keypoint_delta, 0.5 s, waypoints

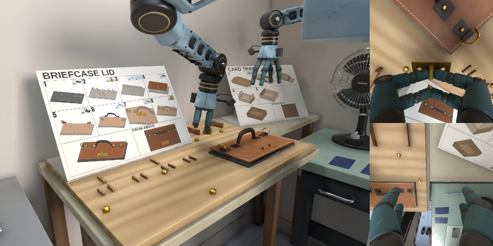R 318 96 994, -1 100 -1, 74 1 67, 112, tips 19 -66 131, 19 66 131, -19 66 131, -19 -66 131. L 50 238 792, -15 99 3, -13 1 -99, 2, tips 19 9 108, 19 -10 108, -19 -6 108, -19 4 108. Base. Camera 314, 0 26 97, 100 1 0

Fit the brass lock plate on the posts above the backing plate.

R500500500501500500501500500t500499500m500500500r500500500 L668472455491497540509497522t500495496i500508494m500507494r500493495 B500500500
